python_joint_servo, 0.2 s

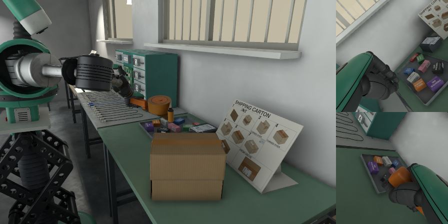R joints 99 59 -111 126 46 -33 53, 446 -66 222, 14 19 -97, 76 61 23, 0, tips 40 70 99, 20 36 77, 6 34 77, -8 30 76, -18 28 75. L joints -6 78 10 125 71 -36 13, 489 268 315, 37 -19 -91, -82 38 -42, 0, tips 15 -41 124, 21 -51 126, 4 -49 125, -12 -51 122, -28 -90 109. Torso joints 327. Base. Camera 79 -1107 574, 45 83 -31, 88 -47 1
right.servo_j([1.719, 1.030, -1.942, 2.194, 0.801, -0.576, 0.922])
right.gripper.move(0.000)
right.move_thumb(0.040, 0.070, 0.099)
right.move_index(0.020, 0.036, 0.077)
right.move_middle(0.006, 0.034, 0.077)
right.move_ring(-0.008, 0.030, 0.076)
right.move_little(-0.018, 0.028, 0.075)
left.servo_j([-0.101, 1.370, 0.168, 2.179, 1.232, -0.630, 0.220])
left.gripper.move(0.000)
left.move_thumb(0.015, -0.041, 0.124)
left.move_index(0.021, -0.051, 0.126)
left.move_middle(0.004, -0.049, 0.125)
left.move_ring(-0.012, -0.051, 0.122)
left.move_little(-0.028, -0.090, 0.109)
torso.move(0.327)
base.move(0.000, 0.000, 0.000)

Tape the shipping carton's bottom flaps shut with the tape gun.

right.servo_j([1.605, 0.848, -1.891, 2.131, 0.671, -0.690, 1.122])
right.move_thumb(0.037, 0.088, 0.082)
right.move_index(0.020, 0.034, 0.071)
right.move_middle(0.006, 0.035, 0.070)
right.move_ring(-0.008, 0.030, 0.071)
right.move_little(-0.016, 0.028, 0.069)
left.servo_j([-0.108, 1.366, 0.175, 2.180, 1.233, -0.631, 0.217])
left.move_thumb(0.015, -0.044, 0.123)
left.move_index(0.021, -0.048, 0.125)
left.move_little(-0.027, -0.090, 0.109)
